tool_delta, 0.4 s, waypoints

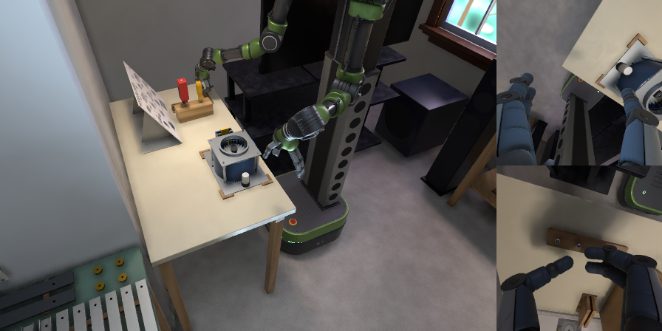R -245 1023 1618, 0 100 -1, 69 0 -72, 14, tips 0 -16 130, 12 15 130, -12 15 131. L 128 828 830, 0 100 0, -81 -1 58, 126, tips 0 75 146, 12 -74 146, -12 -74 147. Base. Camera 1867, 0 71 70, 100 -1 0

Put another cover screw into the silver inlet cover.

R500500537494501500501t500499500i500500500m500500500 L500500500500500500499t500500500i500500500m500500500 B500500500
